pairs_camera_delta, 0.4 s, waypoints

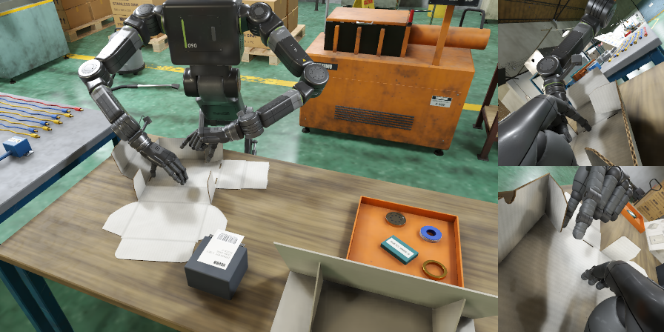R -275 36 1273, 8 83 56, 97 8 -25, 96, tips 15 -15 122, 21 106 124, 4 106 125, -12 106 122, -28 104 102. L -186 -50 1291, -54 70 46, 84 40 37, 62, tips 13 6 124, 15 -98 125, 6 -44 74, -10 -40 66, -21 -39 60. Base. Camera 778, -4 -81 -59

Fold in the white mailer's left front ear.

R: position x=-3 y=+13 z=+16 rotation rx=+1.6 ry=-1.7 rz=+1.4 grip=-6 thumb thumb_x=-2 thumb_y=+7 thumb_z=+1 index index_x=+0 index_y=+0 index_z=+0 middle middle_x=+1 middle_y=-16 middle_z=+2 ring ring_x=+0 ring_y=+0 ring_z=+0 little little_x=+0 little_y=+0 little_z=+0 | L: position x=-13 y=-16 z=+23 rotation rx=+0.0 ry=-0.2 rz=+0.1 grip=-2 thumb thumb_x=+2 thumb_y=-3 thumb_z=+0 middle middle_x=+0 middle_y=-1 middle_z=+0 ring ring_x=+0 ring_y=+0 ring_z=+0 little little_x=+0 little_y=+0 little_z=+0 | base forward=+0 left=+0 turn_left=+0.0
